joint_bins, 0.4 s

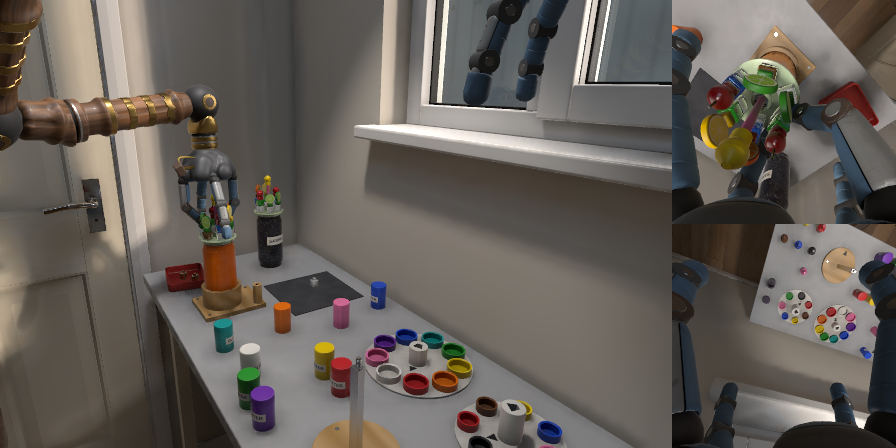R joints 18 88 -82 105 90 -98 -3, 585 65 527, 0 0 -100, 0 100 0, 195, tips 0 -110 179, 109 0 179, 0 109 179, -109 0 179. L joints -37 -50 86 104 55 -97 -17, 150 742 203, 4 -9 -99, -93 -36 0, 14, tips 0 16 179, 116 0 177, 0 -17 179, -116 0 177. Torso joints 586. Base. Camera 294 -323 528, 14 94 -30, 99 -14 1

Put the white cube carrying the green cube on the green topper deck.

128 128 128 128 128 128 128 255 128 128 128 128 128 128 128 128 128 128 128 128 128 128 128 128 128 128 128 26 128 131 128 128 128 128 128 126 128 128 128 128 128 128 128 128
